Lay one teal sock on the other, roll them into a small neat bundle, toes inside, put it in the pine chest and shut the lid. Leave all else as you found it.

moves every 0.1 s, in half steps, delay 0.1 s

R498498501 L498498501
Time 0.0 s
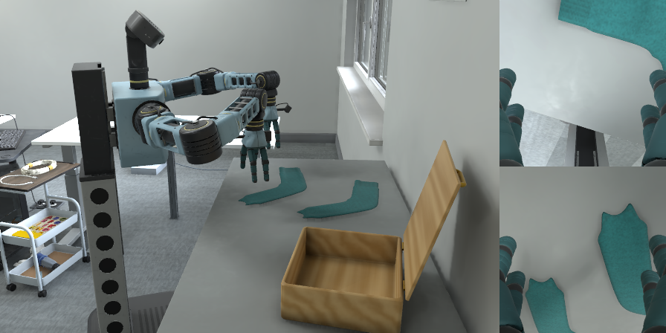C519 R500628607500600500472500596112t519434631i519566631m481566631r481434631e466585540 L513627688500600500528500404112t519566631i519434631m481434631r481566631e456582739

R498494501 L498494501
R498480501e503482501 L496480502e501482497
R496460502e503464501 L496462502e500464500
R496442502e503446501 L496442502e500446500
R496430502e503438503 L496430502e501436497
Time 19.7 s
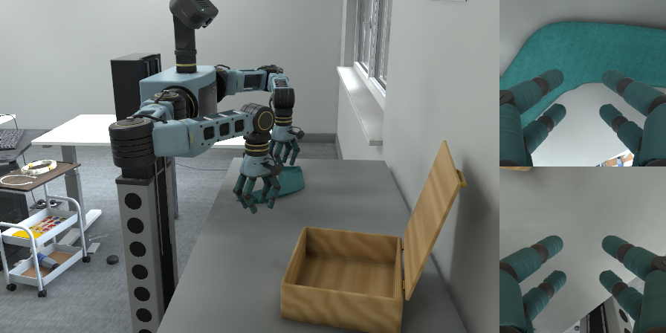C519 R500625533500600501418501443033t519475631i519525631m481524631r481476631e433572495 L524636648500600500423500436032t519524631i519476631m481476631r481524631e517577724

R394500386e351504559 L425514423498512501500
R386500396e359504571 L413518426
R377500406e366504584 L406524429498502501500
R367502425e373504596 L401530433501500497500
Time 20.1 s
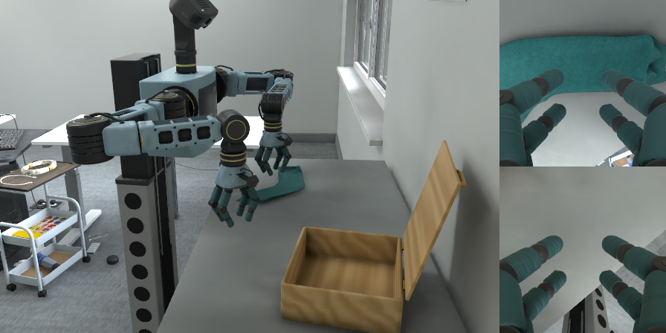C519 R486625515501600501418501443033t519475631i519525631m481524631r481476631e410573503 L514638636500600500418501443032t519524631i519476631m481476631r481524631e526579712

R363502442 L402534436505500491500
R371502460 L415536446507500486500
R389500472 L431536459510500483500
R424500484e453506565 L457528474507500486500e507518417
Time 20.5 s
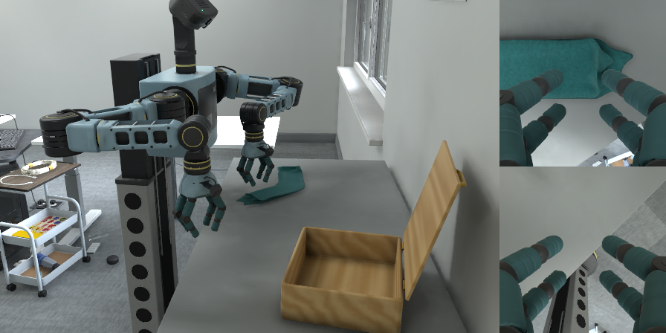C519 R464625503501600500418501443033t519475631i519525631m481524631r481476631e388573523 L498644625505600504418506444032t519524631i519476631m481476631r481524631e533585687

R456498492 L478516488504500490500e503506449
hold
hold
hold
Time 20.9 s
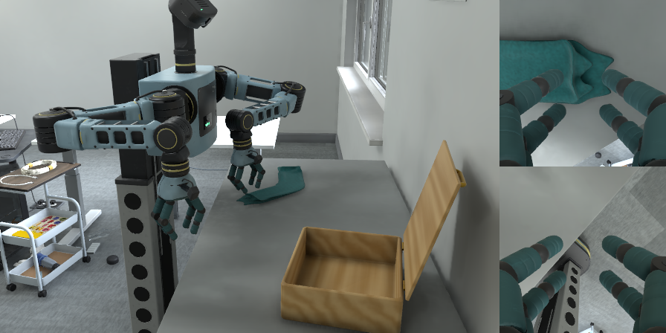C519 R457625502501600500418501443033t519475631i519525631m481524631r481476631e385574527 L495646623510599507418512444032t519524631i519476631m481476631r481524631e533586681

hold
hold
hold
R499500503 L500500504
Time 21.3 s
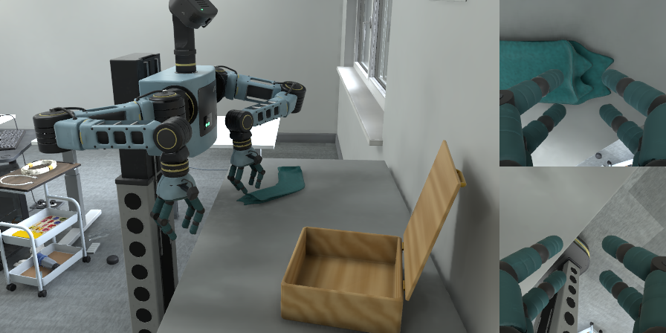C519 R456625502500600500417500444033t519475631i519525631m481524631r481476631e385574527 L495647623511599507418512444032t519524631i519476631m481476631r481524631e533586681

R500500504 L500502504
hold
hold
hold
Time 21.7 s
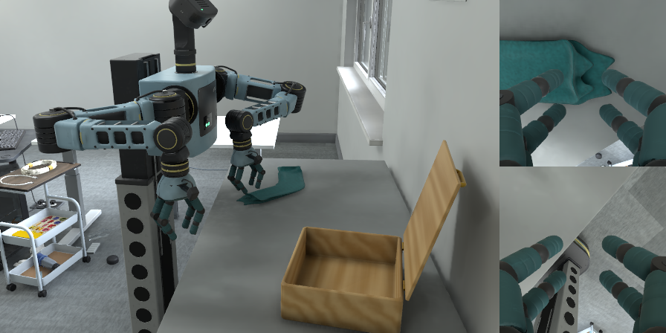C519 R457625502500600500417500444033t519475631i519525631m481524631r481476631e385574527 L495647623511599507418512444032t519524631i519476631m481476631r481524631e533586681

L487528501500498500500t500507500i500494500m500494500r500506500
L478554498i500493500m500493500r500507500
L478564498
L485552500
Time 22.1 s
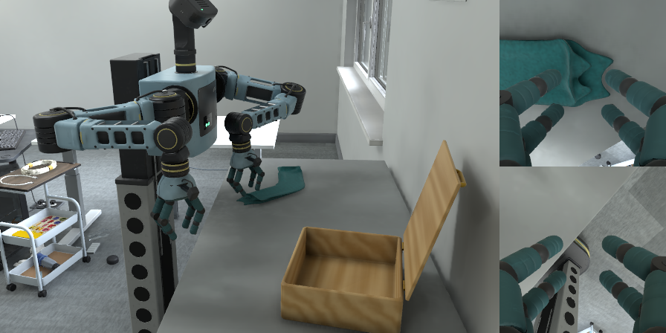C519 R457625502500600500417500444033t519475631i519525631m481524631r481476631e385574527 L494650623510599507419512443040t519529631i519472631m481472631r481528631e533588680

L492532501
L496516502
hold
hold
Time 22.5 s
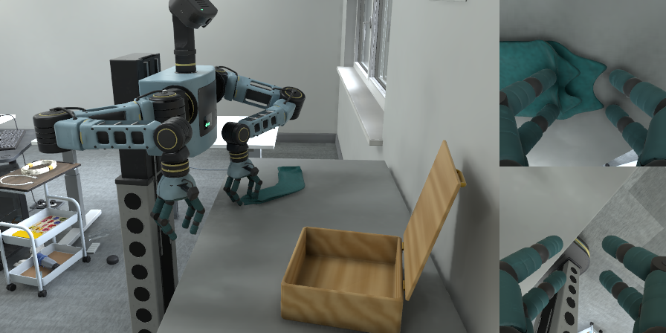C519 R457625502500600500417500444033t519475631i519525631m481524631r481476631e385574527 L492656622510599507419512443045t519530631i519469631m481469631r481530630e532591679

hold
L502504504t500496500i500505500m500505500r500496500
L504502505
L505502507
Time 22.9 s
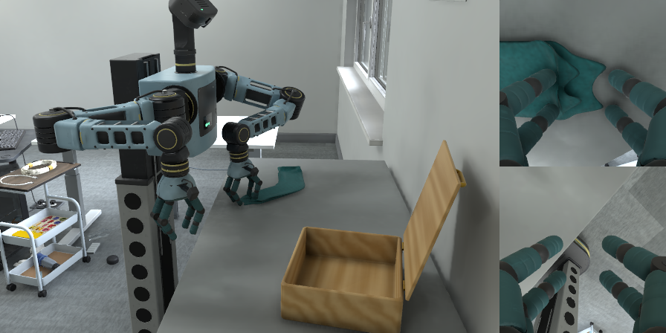C519 R456625502500600500417500444033t519475631i519525631m481524631r481476631e385574527 L492656622510599506419512443044t519530631i519469631m481470631r481530630e532591679

L507502506t500496500i500505500m500505500r500496500
L505502507t500496500m500505500
L507502506i500504500r500496501
L505504507t500496501i500504500m500505500
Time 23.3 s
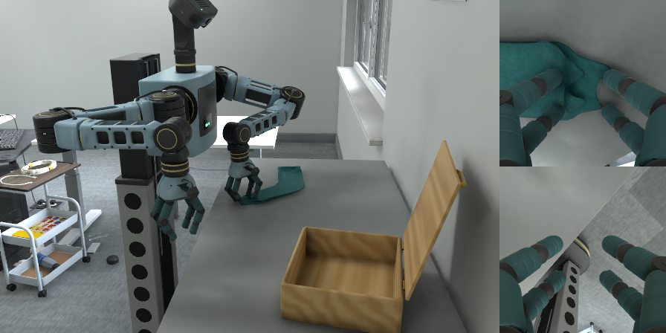C519 R457625502500600500417500444033t519475631i519525631m481524631r481476631e385574527 L492656623510599507419512443033t519525630i519475631m481475631r481526630e532591680

L508504508t500496501i500504500m500505500r500497501
Lt500496500i500504500r500496500
L508504508t500495500i500504500m500505500r500496500
L508504508t500495500i500504500m500505500r500496500
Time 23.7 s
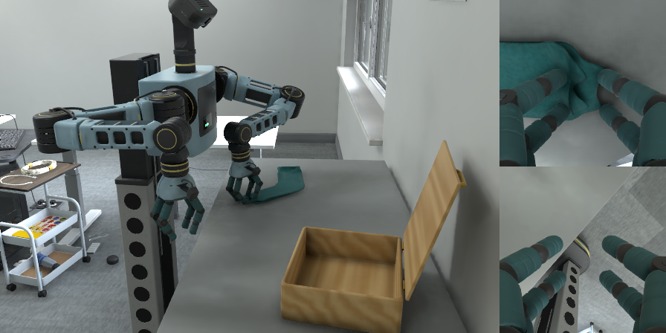C519 R456625502500600500417500444033t519475631i519525631m481524631r481476631e385574527 L493656623510599507419512443024t519520631i519479631m481481631r481523631e532590681

L508504508t500495500i500504500m500505500r500496500
L508504508t500495500i500499500m500505500r500496500
L508504508t500495500m500505500
L508504508t500495500m500505500r500502501
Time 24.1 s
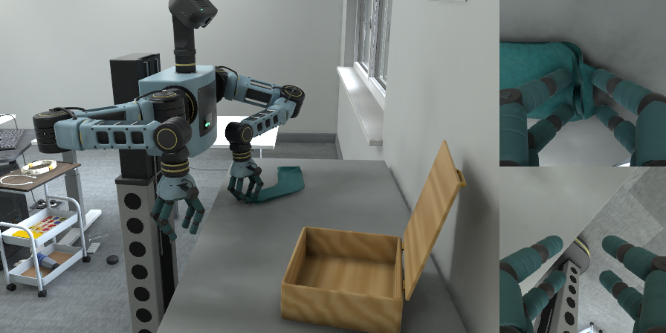C519 R456625502500600500417500444033t519475631i519525631m481524631r481476631e385574527 L494656624510599507419512443016t519514631i519483631m481485631r481520630e532590682

L508502510501500502500t500495500m500505500
L514488514495500509500t500495500m500505500
L523470519488500518500t500495500m500505500
L534452525479500528500t500495500m500505500
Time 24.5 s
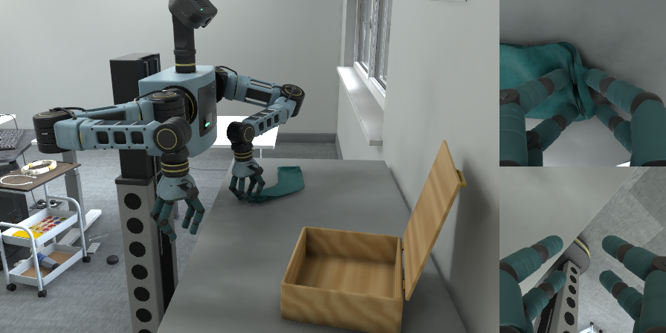C519 R457626502500600500417500444033t519475631i519525631m481524631r481476631e385574527 L496656625508600506418510443011t519508631i519480631m481490631r481521631e532589687

L542442533475500534500t500495500m500505500
L553446539473500539500t500495500m500505500
L561456544471500540500t500496500m500505500
L570472549469498541500t500495498i500507499m500507497r500492498
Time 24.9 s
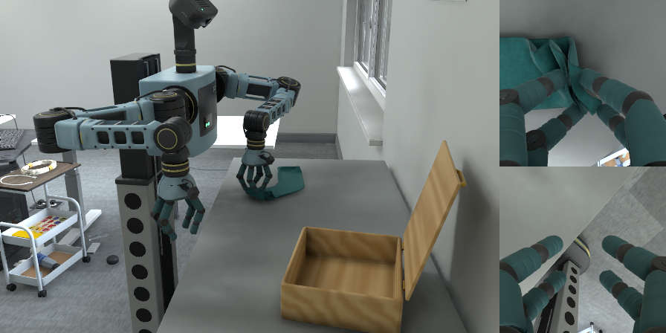C519 R457625502500600500417500444033t519475631i519525631m481524631r481476631e385574527 L501649629492600495418491443007t519503631i519480631m481495631r481522631e529585703

L576488553469498541500t500485491i500525490m500522486r500474490
L577508555469498541500t500476483i500538479m500533473r500461478
L576526553471500540500t500474480i500541473m500533471r500463475
L570542545472504537500i500540474m500531473r500465476
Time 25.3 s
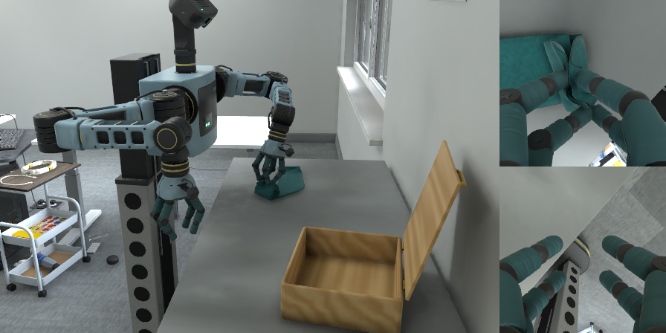C519 R457625502500600500417500444033t519475631i519525631m481524631r481476631e385574527 L511646636471594480423465446002t519500631i519483630m481503628r481513629e519583722

L562550535476506531500
L544540523483506522500
Li500539475
hold
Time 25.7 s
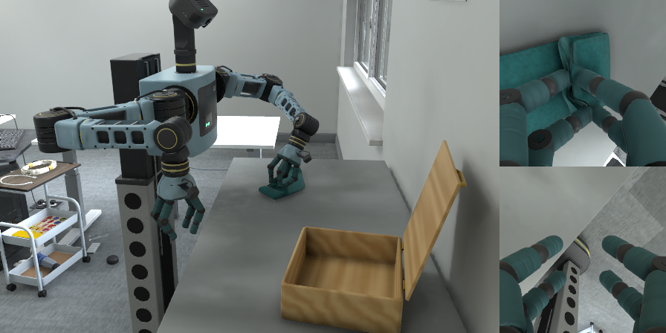C519 R457625502500600500417500444033t519475631i519525631m481524631r481476631e385574527 L521652642454583469431444454001t519501631i519484630m481504627r481513629e515586725

hold
hold
hold
hold
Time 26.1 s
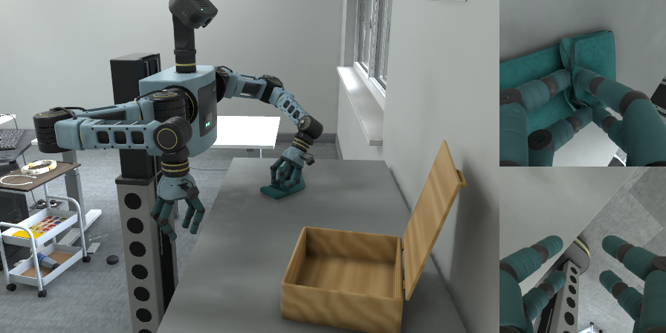C519 R457625502500600500417500444033t519475631i519525631m481524631r481476631e385574527 L522653642452582468432442455001t519501631i519483630m481504627r481513629e515587725

L502498504t500474481i500538476m500529474r500466477
L504492505501500497500t500486489i500528485m500517486r500476486
L510474509508500488500t500512499i500504498m500487501r500500499
L513456512516500476500t500531501i500485501m500467504r500518502
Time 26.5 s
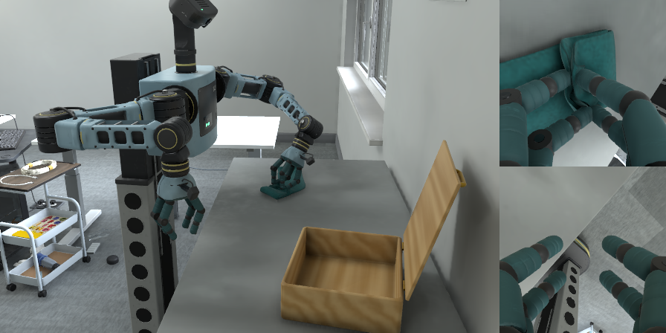C519 R457625502500600500417500444033t519475631i519525631m481524631r481476631e385574527 L522653643452582468431443455001t519501631i519484630m481504628r481513629e515587725

L508448508521500467500t500531501i500479502m500465504r500521502
L498448501525500461500t500527500i500478502m500471502
L486456493527500461500t500510499i500489500m500485500
L478464488528500458500t500502500i500497500
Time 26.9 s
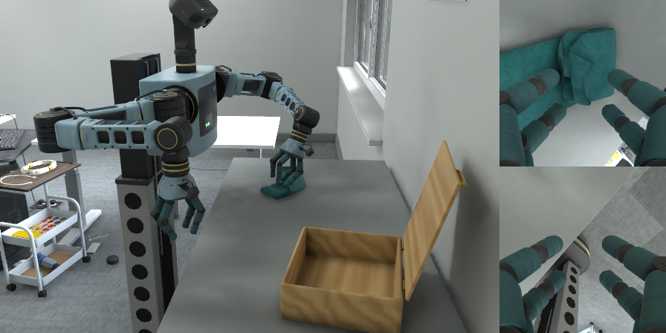C519 R457625502500600500417500444033t519475631i519525631m481524631r481476631e385574527 L524647644464590476424457451047t519532631i519469631m481473631r481529631e515582726

L469474483528500458500
L466480480528498458500
L463486478526498459500e547478440
L463492478526498457500e550484427
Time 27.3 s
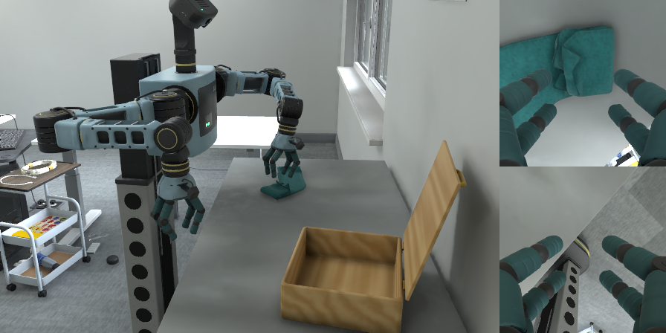C519 R457625502500600500417500444033t519475631i519525631m481524631r481476631e385574527 L521642642485599491418483446052t519534631i519466631m481467631r481533631e519579722

L464498480526498457500
L466506481528498458500
L466512481528498458500
L466518481528498458500
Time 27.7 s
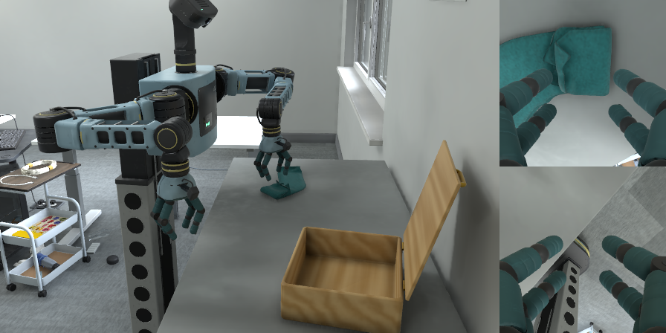C519 R457625502500600500417500444033t519475631i519525631m481524631r481476631e385574527 L515642639510599508418513444052t519534631i519466631m481466631r481534631e529578705

L466520480528498458500e538502357
L466520481524498460500e525494351
L476514488517500469500e514490386
Le506490430
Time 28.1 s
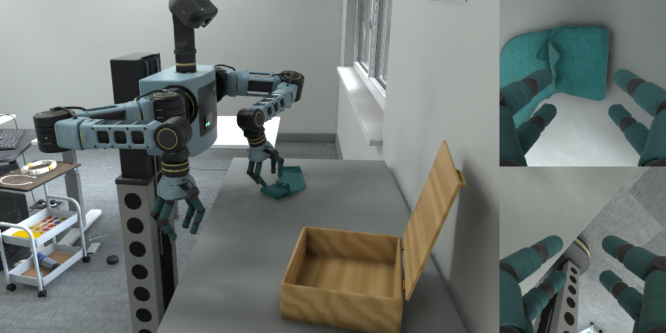C519 R457625502500600500417500444033t519475631i519525631m481524631r481476631e385574527 L511644636529594521423535447052t519534631i519466631m481466631r481534631e534578689

hold
hold
L499500503
hold
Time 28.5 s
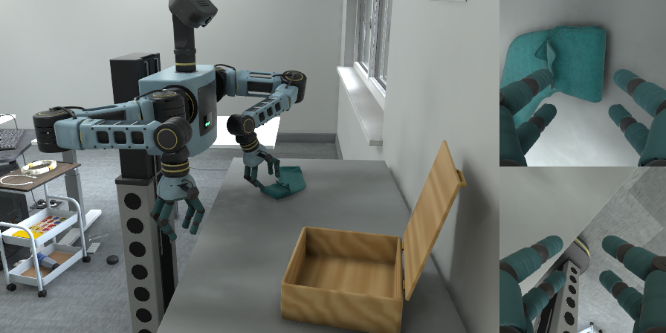C519 R457625502500600500417500444033t519475631i519525631m481524631r481476631e385574527 L510645635536590525426544448052t519534631i519466631m481466631r481534631e534577681

L500504500500498500500t500495500i500505500m500505500r500495500
L508524494500496500500e500492485
L516544491500494500500t500495500i500505500m500505500r500495500e500494478
L516552491500494500500t500495500i500505500m500505500r500495500e500500478
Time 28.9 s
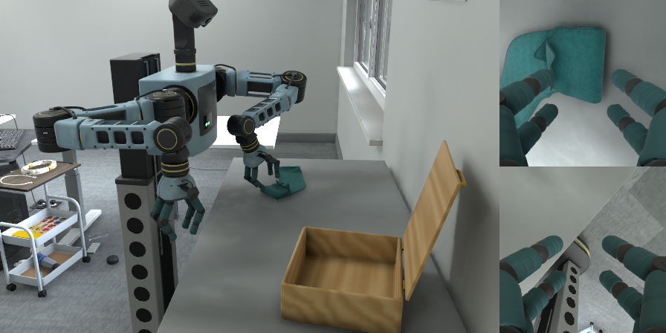C519 R457626502500600500417500444033t519475631i519525631m481524631r481476631e385574527 L510646635536590525427544448046t519531631i519469631m481469631r481531631e534577680

L511546495t500495500i500505500m500505500r500495500e500504485
L504532500t500495500i500505500m500505500r500495500e499508492
L503518503t500494500i500505500m500505500r500495500
L502508504t500494500i500505500m500505500r500495500
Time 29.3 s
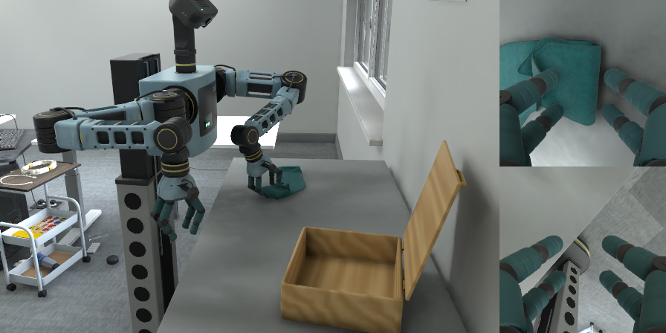C519 R457626502500600500417500444033t519475631i519525631m481524631r481476631e385574527 L513654634535590526428544446035t519525631i519474631m481474631r481526631e534577677

L502506504t500494500i500505500m500505500r500495500
L502504504t500494500i500505500m500505500r500495500
L502504504t500494500i500505500m500505500r500495500
L502504504t500494500i500505500m500505500r500495500
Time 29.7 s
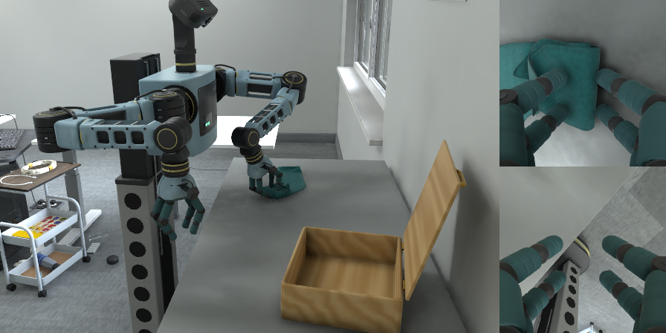C519 R457625502500600500417500444033t519475631i519525631m481524631r481476631e385574527 L513655634535590526428544446021t519517631i519480631m481480631r481519631e534578678

L502504506t500494500i500505500m500505500r500496500
Lt500494500i500505500m500505500r500496500
L504498505499498503500t500494500i500505500m500505500r500496500
L508478510493492509500t500494500i500505500m500505500r500496501
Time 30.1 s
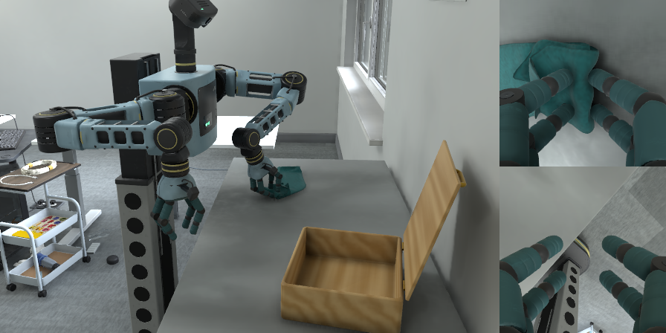C519 R457625502500600500417500444033t519475631i519525631m481524631r481476631e385574527 L513656634535590526428544446011t519511631i519484631m481485631r481515631e534578678

L515456515485482517500t500494500i500505500m500505500r500496500
L523440523479476524500t500494500i500506500m500505500r500495500
L527436530475472528500t500493500i500506500m500505500r500494500
L531444533470470527500t500494499i500507499m500506500e468486637
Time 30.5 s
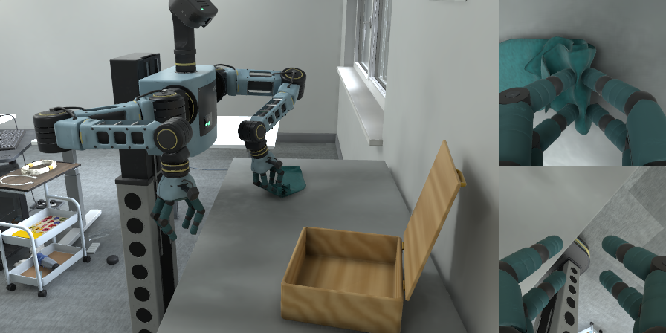C519 R457626502500600500417500444033t519475631i519525631m481524631r481476631e385574527 L515651636527593523429536439003t519506632i519487632m481489631r481511631e534574687

L533454534469468526500t500497498i500504498m500507499r500494499e458496639
L535468538468468526500i500504498m500508499r500492499
L536476541469468526500m500509499
L537486543467470525500t500489495i500514494m500513494r500487494
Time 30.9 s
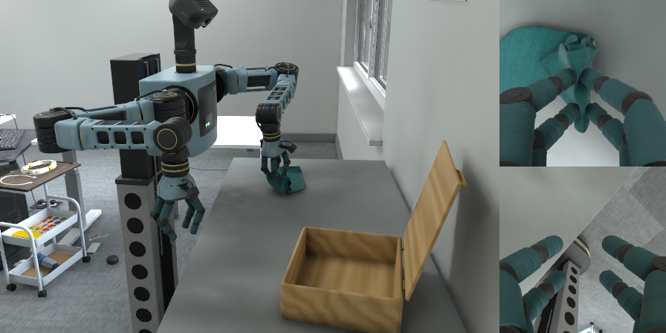C519 R457625502500600500417500444033t519475631i519525631m481524631r481476631e385574527 L520643640510599511437515424002t519505633i519487633m481491633r481510633e528573708

L537494543466470523500t500479489i500530484m500528482r500472483
L535504542465468521500t500471481i500541471m500540468r500460468
L534512540465468519500t500469478i500544467m500541465r500457465
L531518539464468517500i500543467
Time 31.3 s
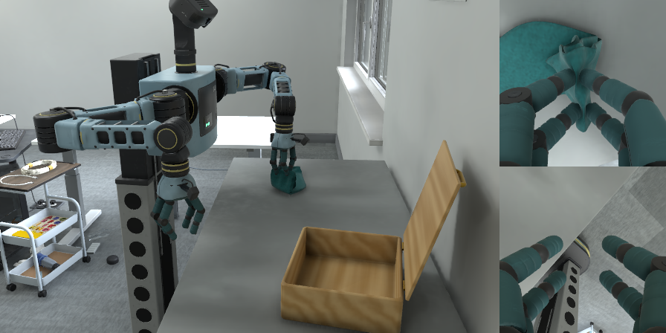C519 R457625502500600500417500444033t519475631i519525631m481524631r481476631e385574527 L526642647496599491451490413000t519504632i519489632m481493632r481509633e514575728

L531522539463468515500r500458466
L530528537463468515500m500540466
L530532537462470513500
L527540534461470512500
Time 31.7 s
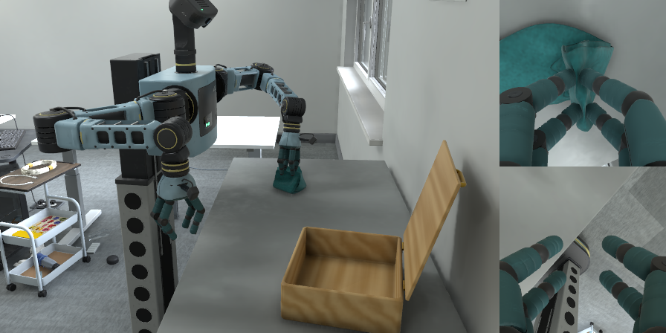C519 R457625502500600500417500444033t519475631i519525631m481524631r481476631e385574527 L530645651490596473466471410000t519504632i519489632m481494632r481510633e506576735

L521542530463470509500
L515534522473478507500m500539467
L508520514
hold
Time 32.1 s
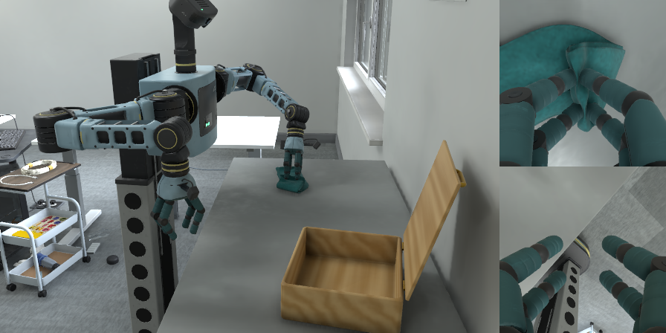C519 R457625502500600500417500444033t519475631i519525631m481524631r481476631e385574527 L534651656490587452483451414000t519504632i519489632m481494632r481510633e497578740

hold
hold
hold
L499498503t500474482i500538473m500535473r500462471
